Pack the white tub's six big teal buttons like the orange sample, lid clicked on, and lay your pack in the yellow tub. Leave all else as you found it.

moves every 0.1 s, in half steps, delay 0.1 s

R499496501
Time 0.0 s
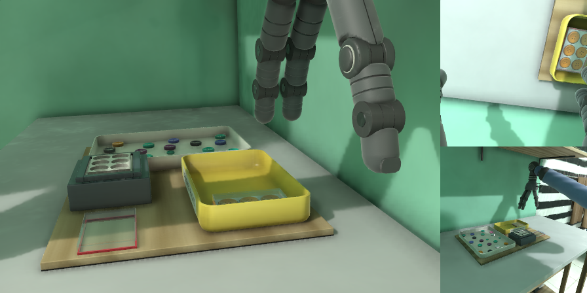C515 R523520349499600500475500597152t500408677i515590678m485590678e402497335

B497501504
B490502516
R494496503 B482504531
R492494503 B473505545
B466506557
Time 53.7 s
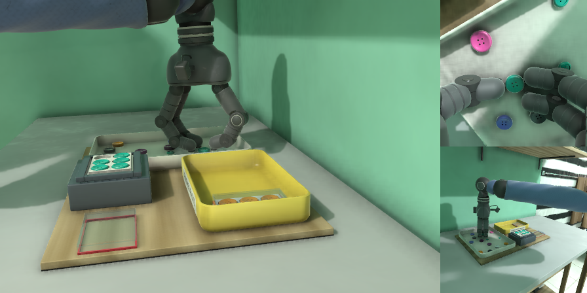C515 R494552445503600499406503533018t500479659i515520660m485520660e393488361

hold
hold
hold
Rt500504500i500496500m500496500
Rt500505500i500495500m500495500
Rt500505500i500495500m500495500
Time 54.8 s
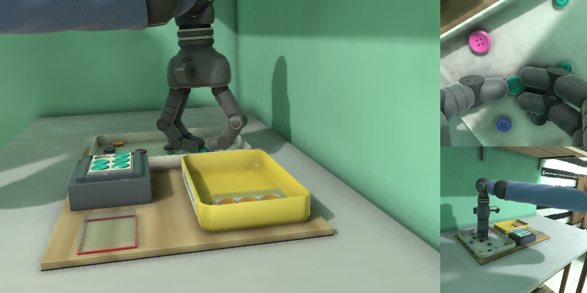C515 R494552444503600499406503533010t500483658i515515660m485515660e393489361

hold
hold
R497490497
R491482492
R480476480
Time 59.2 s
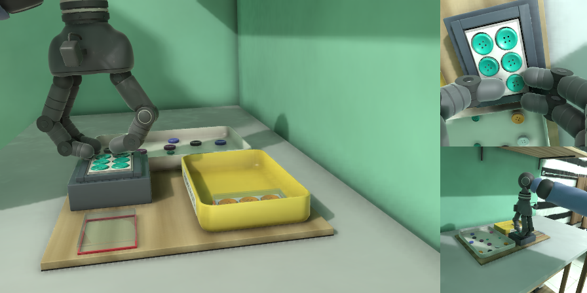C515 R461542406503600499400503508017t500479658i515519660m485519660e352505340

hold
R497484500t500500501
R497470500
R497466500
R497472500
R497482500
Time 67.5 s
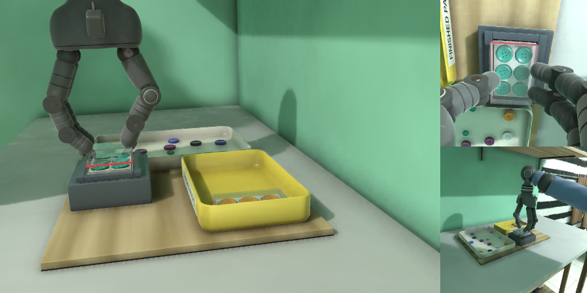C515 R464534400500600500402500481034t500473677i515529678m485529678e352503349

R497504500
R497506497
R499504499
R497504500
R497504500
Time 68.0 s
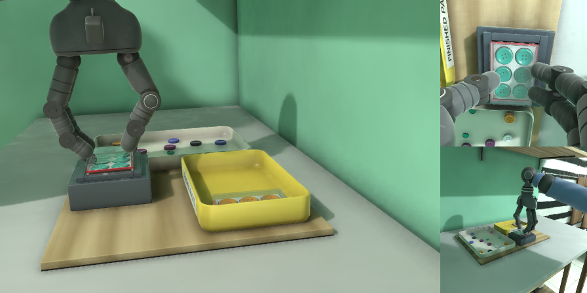C515 R465536400500600500402500482034t500473677i515529678m485529678e352503348

R497502500
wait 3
R497498500
hold
R497500500
R497504500
R497510500
R497518500
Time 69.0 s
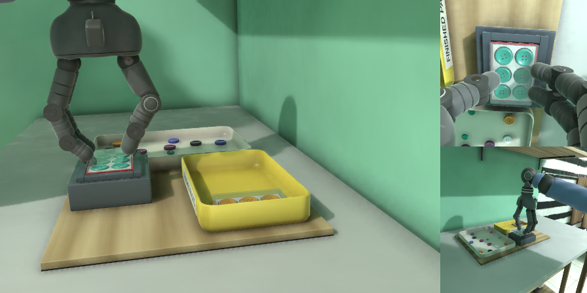C515 R464536400500600500402500482034t500473677i515529678m485529678e352503348

R497524500
R497528500
R497528500
R496524499
R496512499
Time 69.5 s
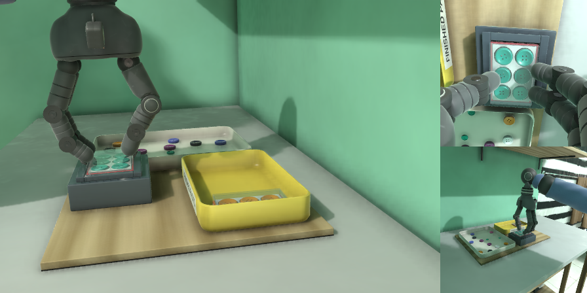C515 R464537400500600500402500482034t500473676i515529677m485529677e352503348

R496500499
R496492499
R496486499
R496480499
R494478500
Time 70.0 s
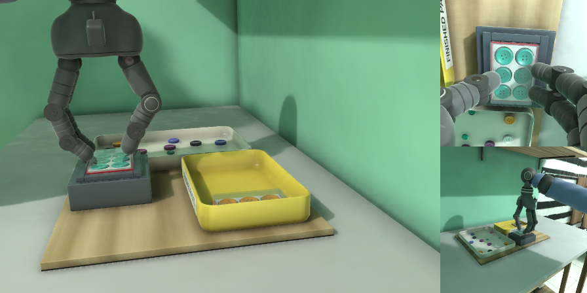C515 R465535400500600500402500482034t500473677i515529678m485529678e351503348

R496486501
hold
hold
R508494500
R518492498500504500500
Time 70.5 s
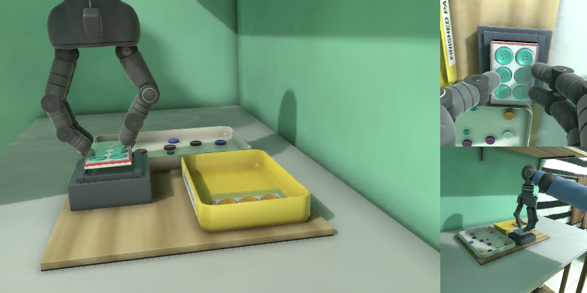C515 R465533400500600500402501482034t500473677i515529678m485529678e352503349

R530492496500520500500
R540492494500538500500
R548494494500558500500e555496476
R552496495500572500500
R554494494500580497500
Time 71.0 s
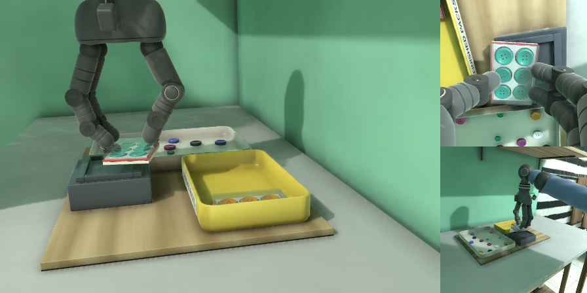C515 R475532399500600500401500517034t500473677i515529678m485529678e364502346

R554494494500580497500
R552498493501580499500
R552498495501580499500
R554500494500580500500
R552504493500576500500
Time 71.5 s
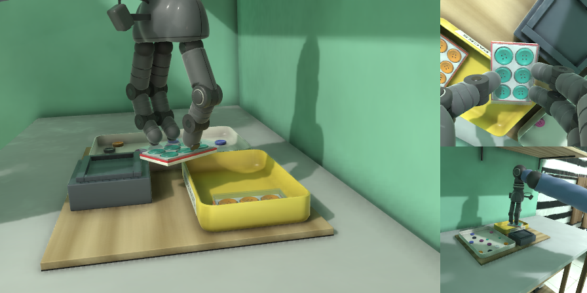C515 R493533397500600499448500585034t500473677i515529678m485529678e380499340

R551510494501564499500
R548518494500548497500
R537526497500526497500
R525534497
R513532499
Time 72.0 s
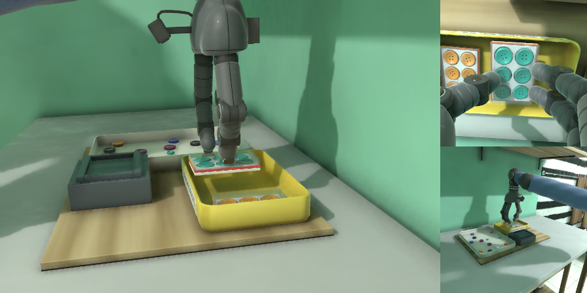C515 R504539396500600499483501599034t500473677i515529678m485529678e389496340

R503526500
R497516500
R497506500
hold
R497500500
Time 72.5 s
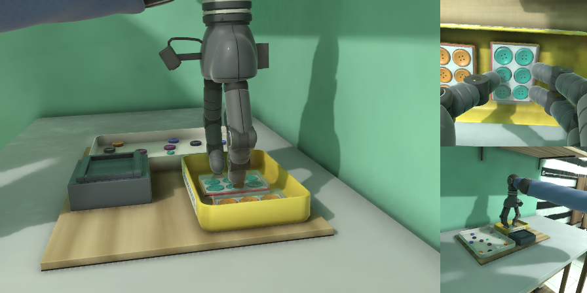C515 R506544396500600500482500598034t500473677i515529678m485529678e388496340

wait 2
Rt500508498i500492499
Rt500502499i500496499m500498499
Rt500496500i500501500m500501500
Rt500494500i500503500m500502500
Rt500494500m500503500
Rt500494500i500504500m500504500
Rt500495500
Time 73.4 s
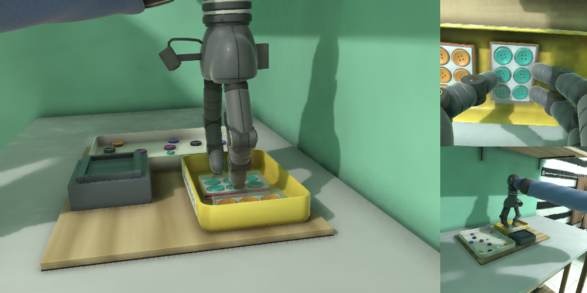C515 R506544396500600500482500598040t500467676i515530678m485531678e388496340

Rm500501500
Rt500501500i500504501
Ri500500501m500498500
R497498500500500500500t500506499i500497500m500496499
Rt500508498i500494499m500494499
hold
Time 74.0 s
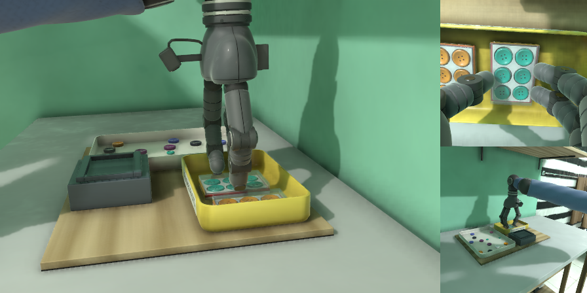C515 R506544396500600500482500598041t500467676i515531678m485531678e388496340

R493490499t500503499i500497499m500498499
R486478497t500494501i500506501m500506501
R470470496t500485501i500515501m500515501
R446468492t500483501i500517501m500517501
R425472488m500512500e457520472
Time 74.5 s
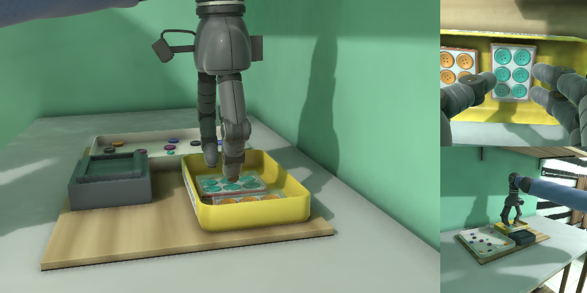C515 R501540395501600500482500598052t500462676i515537678m485537678e384498338

R414478488
R408482485
R405482485
R411482488
R421484489
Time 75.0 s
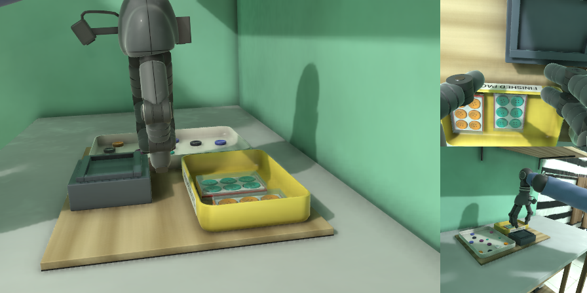C515 R478535391501600500482500598069t500454676i515545678m485545678e366504327

R436488490
R452490492
R469492495
hold
hold
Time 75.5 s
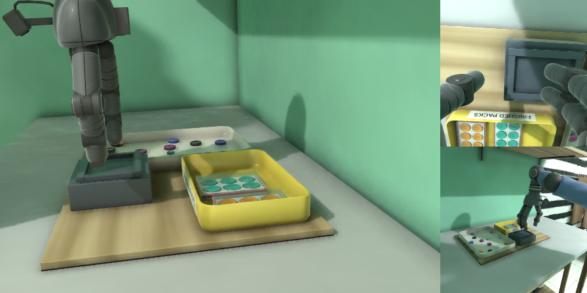C515 R464532388501600500482500598069t500454676i515545678m485545678e359506322

hold
R497498500
hold
hold
hold
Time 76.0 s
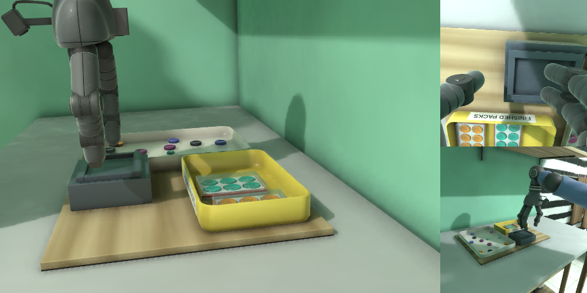C515 R465532388500600500482500598069t500454676i515545678m485545678e359506323

hold
hold
hold
hold
hold
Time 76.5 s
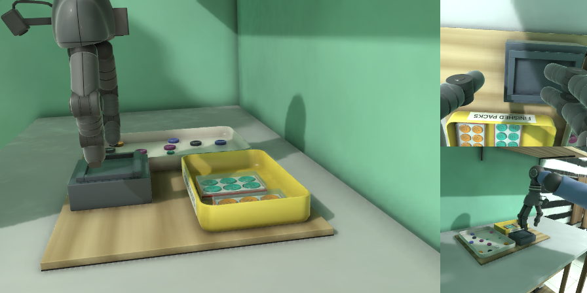C515 R465532388500600500482500598069t500454676i515545678m485545678e359506323

done
